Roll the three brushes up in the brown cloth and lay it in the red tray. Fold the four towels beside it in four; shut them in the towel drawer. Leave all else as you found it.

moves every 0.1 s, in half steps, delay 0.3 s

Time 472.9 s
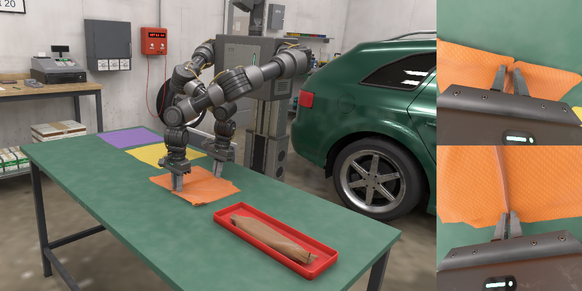C519 R503649585488598487428500570007e463551615 L466650550502600502429500570017e514544544

hold
L500504500500500498497
hold
L500504500500500500497
hold
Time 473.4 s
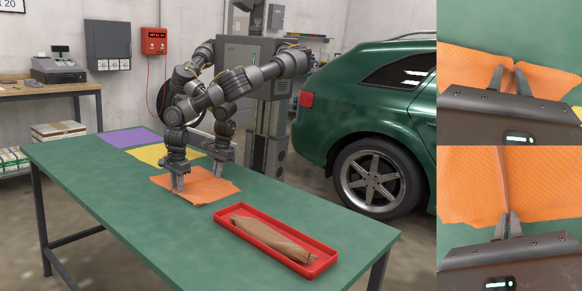C519 R503649585488598487428500570007e463551615 L466650550502600503429500570026e514545544

hold
L500504500500500500497
hold
L500504500500500500497
hold
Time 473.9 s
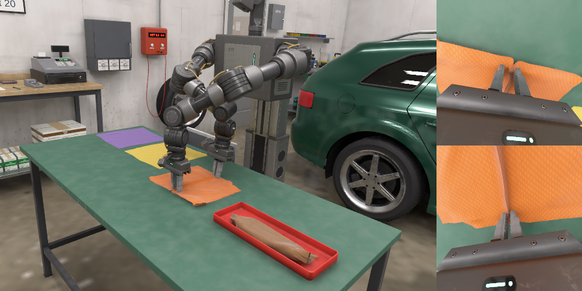C519 R503649585488598487428500570007e463551615 L466650550502600502429500570021e514545544

L500504500
L500504500500500500497
hold
L498504500502500500497
L498504502
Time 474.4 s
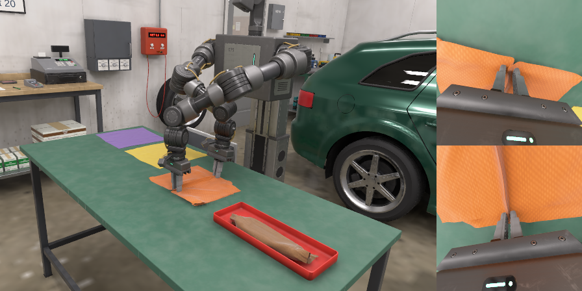C519 R503649585488598487428500570007e463551615 L465650551502600502429500570013e514544544

L498504502500500500497
L498504502
L498504500500500500497
hold
hold
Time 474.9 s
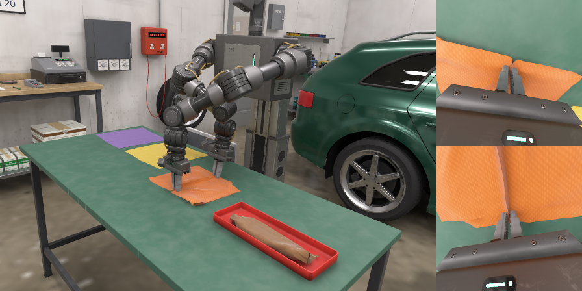C519 R503649585488598487428500570007e463551615 L465650551502600503429500570006e514545545

R500498500502500500497 L500500498
R500492502 L500492498
R500480502 L500480498500500500506
R500468502 L500468498
R500458502 L502456498
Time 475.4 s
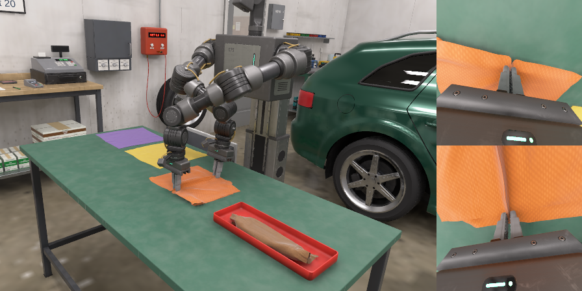C519 R503649585488598488428500570004e463551615 L465649551502600503429500570002e514544545

R502452502500500500506 L502452500
R500450500 L500448500
R502448500 L500450500
R500448500 L500448498
R500448502e496450493 L502448498
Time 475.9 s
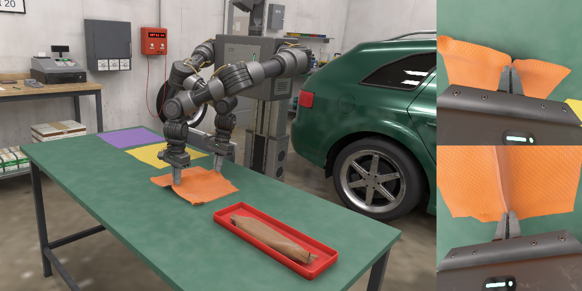C519 R503641586488598488428500570004e462546614 L465642551502600502429500570003e515539542

R500448502e500438492 L500448500
R500448502e504434491 L500448500
R500450500e503438495 L502448500
R500450500e503440495 L500450500
R500448500e500440500 L500446498
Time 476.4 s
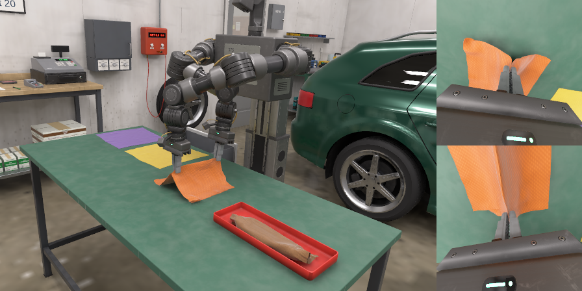C519 R503629586488598488428500570004e461535612 L465629550502600503429500570003e517530539

R500452502 L500452500
R500446502 L500446498
R500446502e501448504 L500448500
R500448502e505436505 L500448500
R500450500e506438507 L500450500
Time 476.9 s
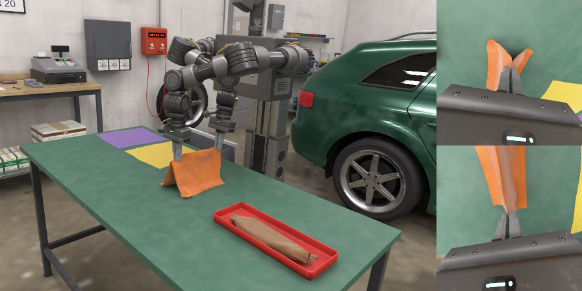C519 R503617586488598488428500570004e461521612 L465617550502600502429500570003e518522537

R500454500 L500452500
R500462502 L500460502
R500472502 L498470500e501472504
R500482500 L500482500e497474507
R500492500 L500492500e499482504
